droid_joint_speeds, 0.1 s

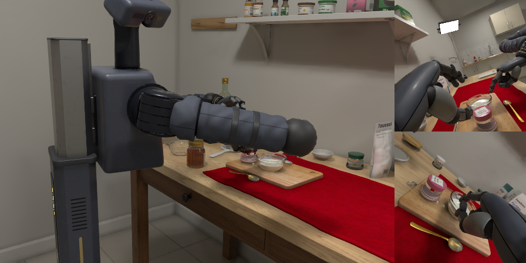R joints 81 30 -100 136 13 -89 96, 451 -13 836, 38 11 -92, 89 23 39, 0, tips 33 78 94, 29 110 122, 5 41 64, -10 38 59, -22 37 55. L joints 53 56 -49 82 -24 67 112, 531 197 934, -9 -80 -59, -28 59 -76, 50, tips 15 -15 125, 24 -79 125, 6 -79 126, -10 -39 67, -22 -39 60. Torso joints 556. Base. Camera -241 -1083 1230, 42 88 -23, 91 -43 2

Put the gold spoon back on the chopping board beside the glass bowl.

[0.00, 0.02, -0.01, 0.02, -0.02, 0.01, -0.02, 1.00, 0.000, 0.000, 0.000, 0.000, 0.000, 0.000, 0.000, 0.000, 0.000, 0.000, 0.000, 0.000, 0.000, 0.000, 0.000, 0.00, 0.01, 0.00, 0.01, 0.00, -0.01, 0.00, 0.48, 0.000, 0.000, 0.000, 0.000, 0.000, 0.000, 0.000, 0.000, 0.000, 0.000, 0.000, 0.000, 0.000, 0.000, 0.000, 0.002, 0.000, 0.000, 0.00]
